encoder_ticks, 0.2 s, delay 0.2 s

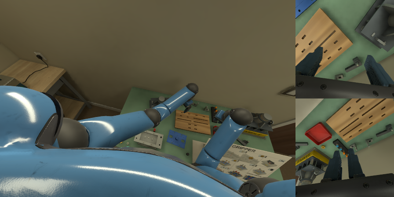R joints 19 2 131 0 -112 4, 442 -345 270, 32 -12 -94, 40 92 2, 18. L joints -37 40 53 0 -94 -12, 545 -137 164, 0 0 -100, 76 65 0, 94. Torso joints 841. Base. Camera 97 18 902, 51 14 -85, 27 -96 0
2269,2066,3536,2044,772,2094,18,1624,2509,2655,2045,979,1909,94,841,0,0,2048

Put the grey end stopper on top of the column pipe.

2267,2066,3535,2042,772,2095,18,1593,2524,2620,2046,999,1910,94,841,0,0,2048
